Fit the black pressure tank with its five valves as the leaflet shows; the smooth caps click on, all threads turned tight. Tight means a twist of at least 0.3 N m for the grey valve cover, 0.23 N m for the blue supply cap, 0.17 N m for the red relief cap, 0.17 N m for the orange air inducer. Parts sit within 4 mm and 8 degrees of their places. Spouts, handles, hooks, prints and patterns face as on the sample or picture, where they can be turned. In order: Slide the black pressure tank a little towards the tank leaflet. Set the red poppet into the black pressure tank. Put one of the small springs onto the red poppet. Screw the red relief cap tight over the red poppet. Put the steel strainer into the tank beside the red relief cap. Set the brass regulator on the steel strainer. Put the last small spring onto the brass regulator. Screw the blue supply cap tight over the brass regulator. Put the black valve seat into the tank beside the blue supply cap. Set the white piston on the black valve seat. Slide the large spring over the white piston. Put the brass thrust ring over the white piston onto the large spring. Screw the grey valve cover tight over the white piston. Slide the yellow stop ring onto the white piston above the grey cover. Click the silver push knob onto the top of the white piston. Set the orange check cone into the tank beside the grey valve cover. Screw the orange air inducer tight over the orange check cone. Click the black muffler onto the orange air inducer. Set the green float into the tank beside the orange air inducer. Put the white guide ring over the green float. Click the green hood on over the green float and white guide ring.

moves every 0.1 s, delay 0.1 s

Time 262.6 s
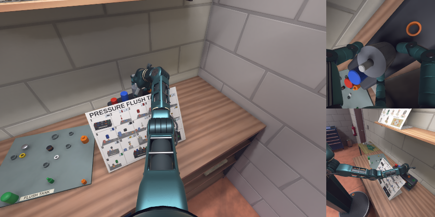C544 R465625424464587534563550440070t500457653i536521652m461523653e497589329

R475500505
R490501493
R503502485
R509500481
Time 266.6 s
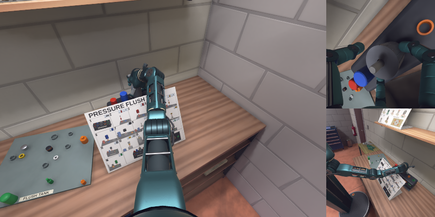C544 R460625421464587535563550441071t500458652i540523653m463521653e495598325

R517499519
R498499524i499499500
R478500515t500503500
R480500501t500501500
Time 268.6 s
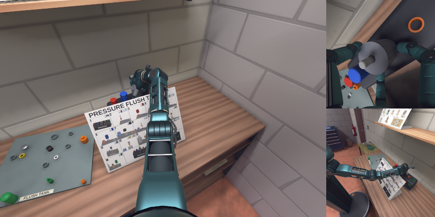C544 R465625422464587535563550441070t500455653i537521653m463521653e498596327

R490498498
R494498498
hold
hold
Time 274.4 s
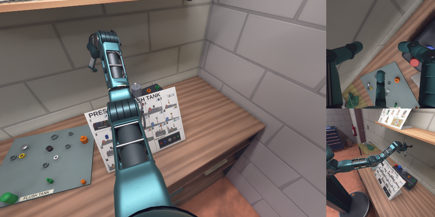C544 R425582420467583545550556434074t500454652i539522653m461523652e472576327

hold
R500500499
hold
B499500501
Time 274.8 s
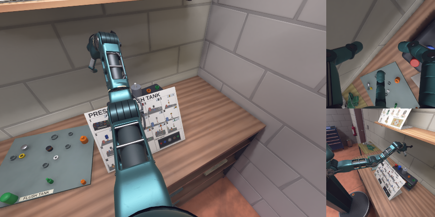C544 R425582420467583545549556434074t500454652i539522653m461523652e472577327

B492500509
B480500523
R497499497 B465499536
B452499545
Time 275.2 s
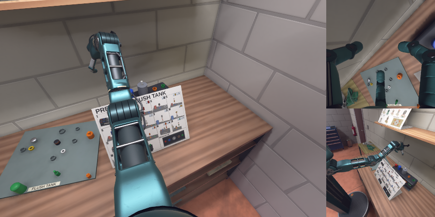C544 R425584419467583544549556433074t500454652i539523653m461523652e473577327

R498495493 B443498554
B439498561
R501498498500499500500 B440498563
B445498560
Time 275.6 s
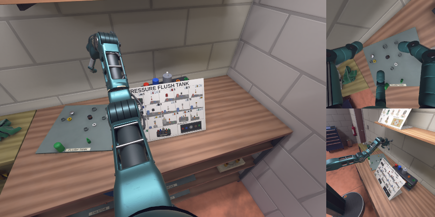C544 R425582420467583545550556434074t500454652i539523653m461523652e472576328

R501501502 B453499553
B464500540
R502501503 B478500524
R503502504 B493501512
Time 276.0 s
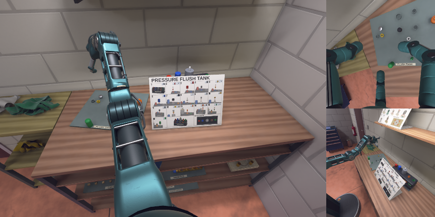C544 R425582420467583545550556434074t500454652i539523653m460523652e473576330

R504503506 B509501514
R502504506 B524501528
B537502548
R495503502 B547504563
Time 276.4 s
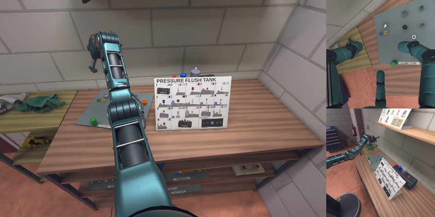C544 R425582420466583545550556434074t500454652i539523653m460523652e472576327

B554505570
B558505571
B558505568
B554504563
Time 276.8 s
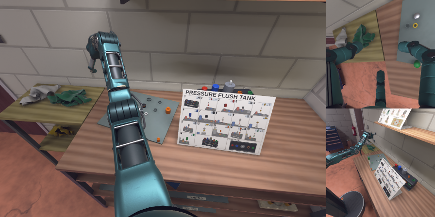C544 R425583420466583545550556434074t500454652i539523653m460523652e471576327

B546503553
B534502540
R500498497 B521502524
R502496496 B508501509
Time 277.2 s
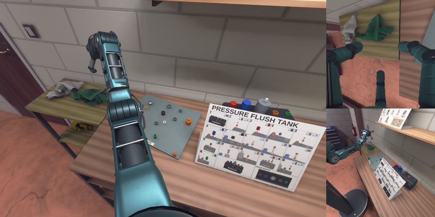C544 R425584419467583544550555434074t500454652i539523653m460523652e473576325

R504496497
hold
hold
R499502501500501500500
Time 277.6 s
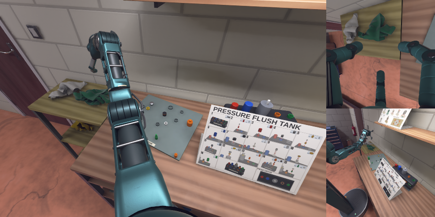C544 R425582420466583545550556434074t500454652i539523653m460523652e471576328

hold
hold
hold
hold
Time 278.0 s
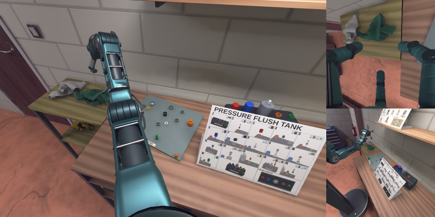C544 R425583420467583545549556433074t500454652i539523653m460523652e472577327

hold
B500500500
R500503500
R500508500e500508500
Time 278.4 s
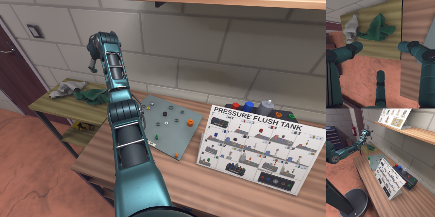C544 R425583420467583545550556434074t500454652i539523653m460523652e472577327

R500515500e500515500
R500522500e500522500
R500526500e500526499
R500527500e500525499
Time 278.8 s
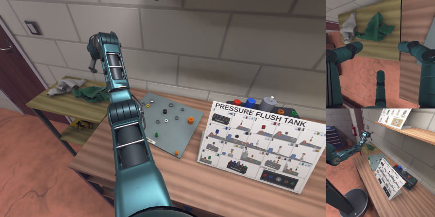C544 R425583420467583545550556434074t500454652i539523653m460523652e471576327

R500520500e500519500
R500516500e500516500
R500515500e500516500
R500517500e500518500
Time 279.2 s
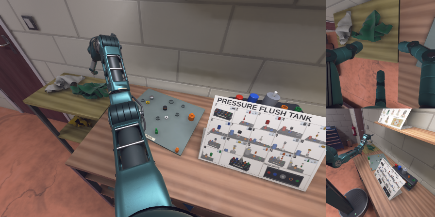C544 R425585420467583545550556434074t500454652i539523653m460523652e472578327

R500520500e500520500
R500520500e500520500
R500519500e500519500
R500518500e500519500
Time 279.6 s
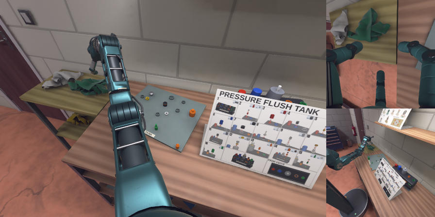C544 R425585420467583545550556434074t500454652i539523653m460523652e472578327

R500517500e500518501
R500513500e500514501
hold
hold
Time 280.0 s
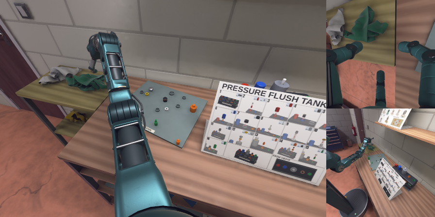C544 R425583420467583545550556434074t500454652i539523653m460523652e472576327

hold
hold
hold
R505497500
R511495500500501500500
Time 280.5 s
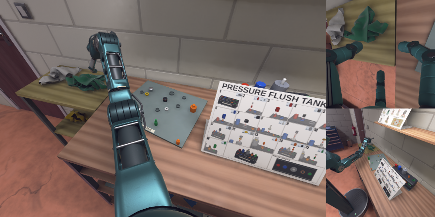C544 R425583420467583545550556434074t500454652i539523653m460523652e472577327

R521504501500503500500
R530518502500504500500
R536529502500505500500
R539534503500505500500
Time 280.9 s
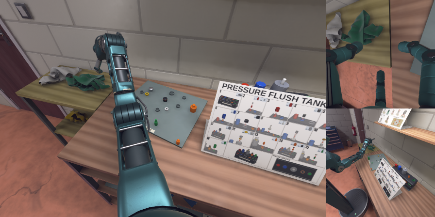C544 R433585420468583546547556432074t500454652i539523653m460523652e475582328

R540536502500506500500
R540535502500506500500
R540535502500505500500
R540535502499505500500
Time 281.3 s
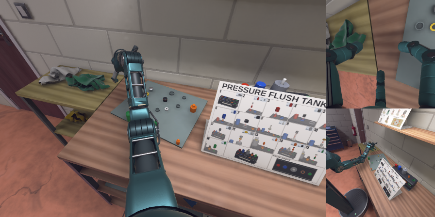C544 R452601421473583549541556428074t500454652i539523653m460523652e486599324

R540536502499506500500
R539535502500506500500
R538535502500506500500
R535535502500505500500
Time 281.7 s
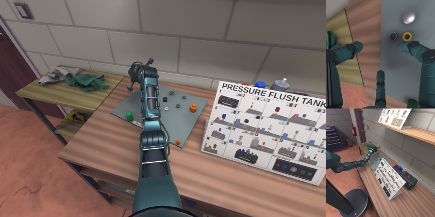C544 R469616422476583551535556425074t500454652i539523653m460523652e494609320

R525532502500503500500
R513525501500502500500
R505514500
hold
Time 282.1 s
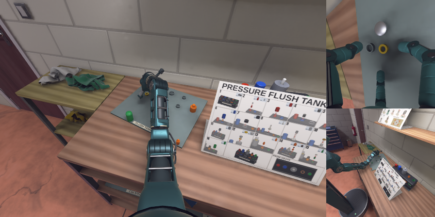C544 R478628422479583552531556423074t500454652i539523653m460523652e497613317

R500500500
hold
R500500500t500503500i497499500m502499500
Rt500508500i493496500m507496500
R499500501500500499500t500512500i489494500m510494500
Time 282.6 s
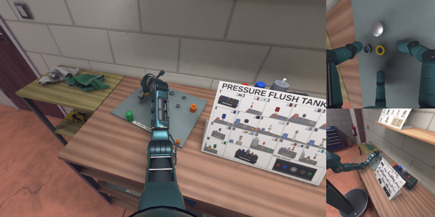C544 R478629422479583552531556423074t500455652i539522653m461523652e497613317

R499501502t500512500i490494500m510494500
Rt500502500i496498499m503498500
R499501501t500508498i489494496m511494497
R499500501t500502500i498499500m503498500
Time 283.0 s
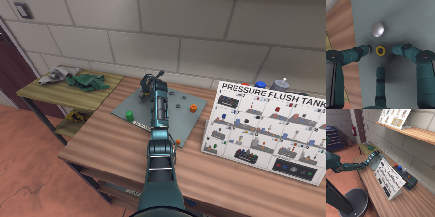C544 R478629423480583552531556423050t500467652i528516653m471517652e497613317

R499500502t500506498i493496498m506496498
R500500502t500499501i503502502m498501502
R500501502
R500501502
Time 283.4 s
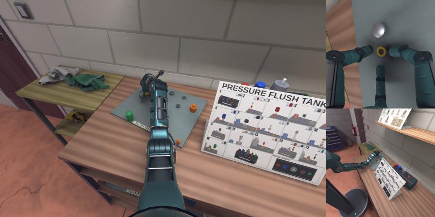C544 R478629424479583552531556423039t500471651i523513651m476514651e497612318

R498502505
R496504508
R495507510
R496509510
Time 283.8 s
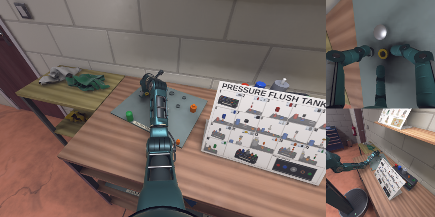C544 R477630426479583552531556423045t500469652i526515653m474515653e496610319

R498506506
hold
hold
R500503501t500503500i498499500m502499500
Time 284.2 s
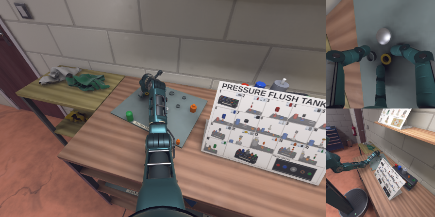C544 R476632429479583552531556423044t500469652i526515652m474515652e496608321

R500503501500501500500t500508500i493496500m507496500
Rt500512500i490494500m510494500
R500502500500500500500t500512500i490494500m510494500
Rt500502499i498499499m502499499
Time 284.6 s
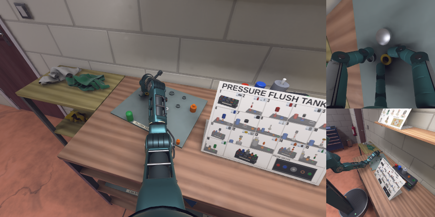C544 R476632429480583552531556423027t500479653i519511652m481511652e496608321

Rt500502498i495497497m505497497
Rt500504497i491495495m509495495
Rt500506497i490494495m510494495
hold
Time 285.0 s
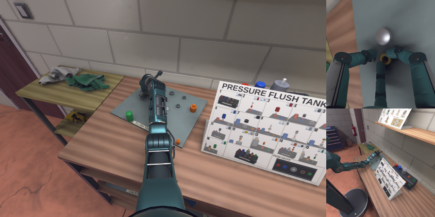C544 R476633429480583552531556423020t500484650i517510652m483510652e496608320

hold
hold
R501498500
R505489498
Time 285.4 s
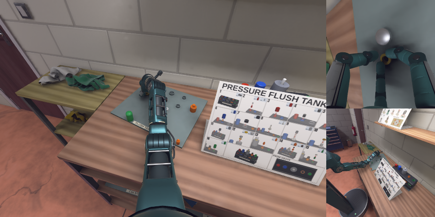C544 R476632429480583552531556423018t500487649i517510651m483510651e496608320

R511479496500501500500
R523470493500503500500
R534466490500505500500
R540466487500507500500
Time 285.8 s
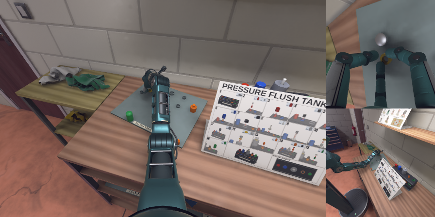C544 R483623426481583553529556422018t500487649i517510651m483510651e498608320

R543468486500507500500
R544470486499507500500
R545471486499507500500
R546472486500508500500
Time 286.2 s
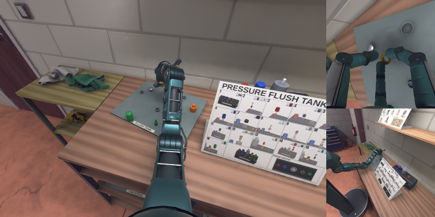C544 R501610420486583554521556420018t500487649i517510651m483510651e505608320

R546472486500508500500
R546473486500508500500
R547474486500508500500
R547475486500508500500
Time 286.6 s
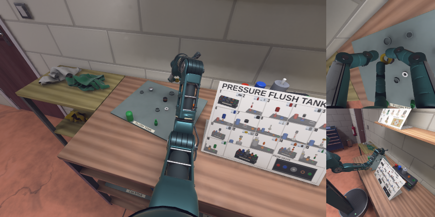C544 R521598414493583556511556418018t500487649i517510651m483510651e514606320

R548475485499508500500
R548477485499509500500
R549478485500509500500
R549480485500509499500
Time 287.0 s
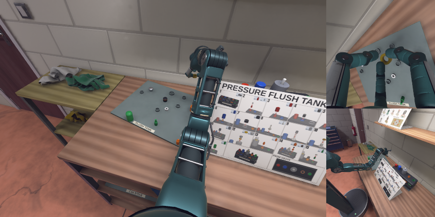C544 R541588408499583556500556417018t500487649i517510651m483510651e525600320

R550481484500509499500
R550482484500509500500
R551483485500509500500
R551485485500509500500
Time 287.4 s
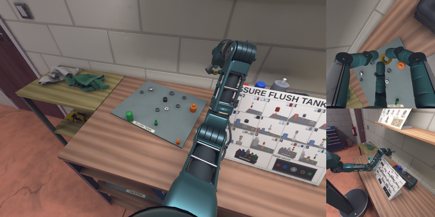C544 R562580401507583556490556418018t500487649i517510651m483510651e536594318

R551486484500509500500
R551488484500509500500
R552489484500509499500
R552490484500509499500
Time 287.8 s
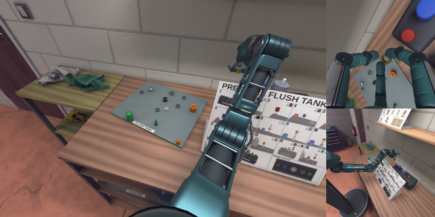C544 R584575394514583554479556420018t500487649i517510651m483510651e546588314

R552492484500509500500
R552493484500509500500
R552495484500509499500
R552498484500508499500
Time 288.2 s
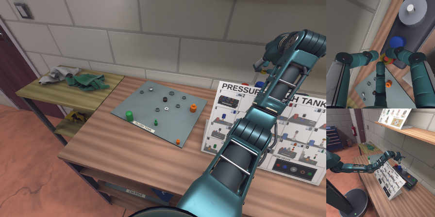C544 R609571386522583551468556423018t500487649i517510651m483510651e557578308

R550502485501508500500
R538506488501506500500
R525510492500504499500
R512508496
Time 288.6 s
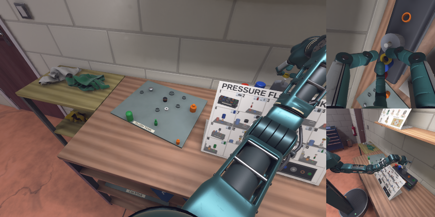C544 R626573381526583550461556427018t500487649i517510651m483510651e563572303

hold
hold
hold
hold
hold
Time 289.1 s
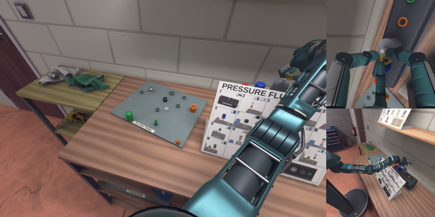C544 R627574380527583549462556427018t500487649i517510651m483510651e563573303

R499500501
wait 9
R500500501
R502502507
R505505512
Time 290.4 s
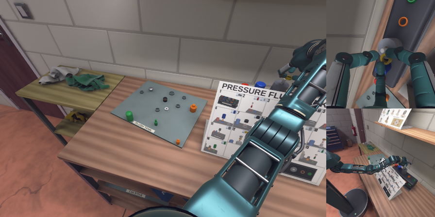C544 R627575381527583549461556427018t500487649i517510651m483510651e563572303

R505507512
R504509508
R502511504
R501514501
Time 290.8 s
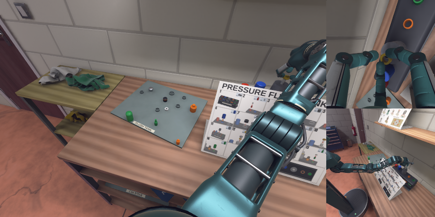C544 R629577385526583549461556427018t500487649i517510651m483510651e562568304

R500515501
R500513501
R499508500
hold
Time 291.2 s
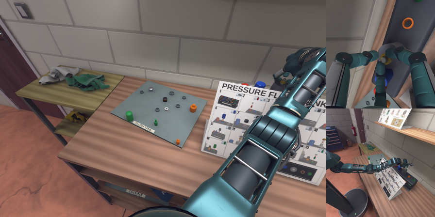C544 R629583386527583549462556427018t500487649i517510651m483510651e562573304

hold
hold
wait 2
R500500500500501501500t500497501i494497497m506497497
Rt500490502i501501499m499501499
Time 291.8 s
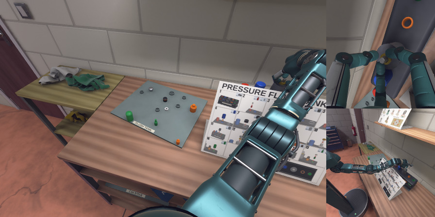C544 R629584385527583549462556427018t500487649i517510651m484510651e562573304

R500499500500501500500t500485504i508505501m492505501
Rt500486503i509505501m490506501
Ri508505501
R499500500500501500500i504502501
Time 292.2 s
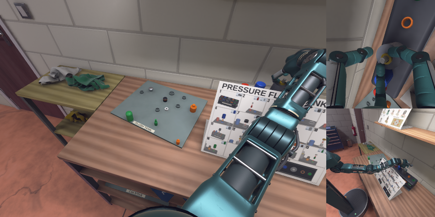C544 R629583385527583549460556427036t500473652i523513652m477513652e562573304

R500499500
R500489500
R498479500i501501500
R489475501500499500500
